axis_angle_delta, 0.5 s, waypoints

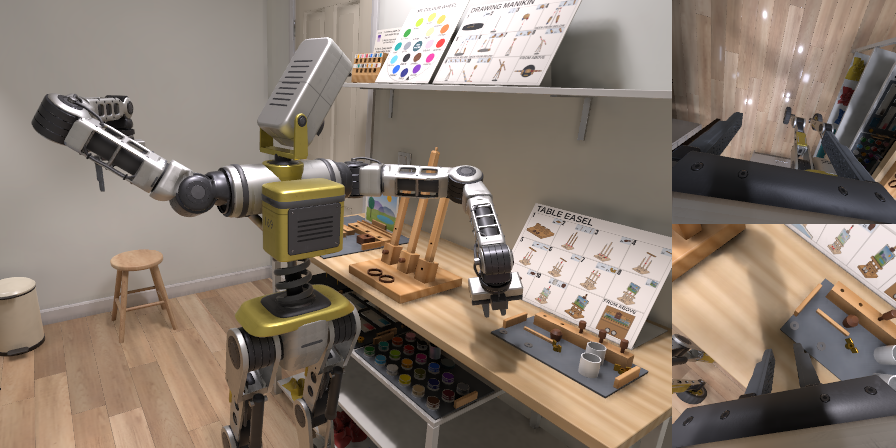R -346 -380 97, 28 -48 -83, -62 -75 23, 27. L 380 315 330, 0 0 -100, 0 -100 0, 110. Base. Camera -983 494 612, 81 -52 -29, -53 -85 3

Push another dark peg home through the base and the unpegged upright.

right position: -1.2 -1.2 -0.3; rotation: 0.13 0.58 0.81 11.2
left position: 0.2 0.0 -0.1; rotation: -0.03 1.00 0.01 0.2
base: -0.6 0.0 0.0
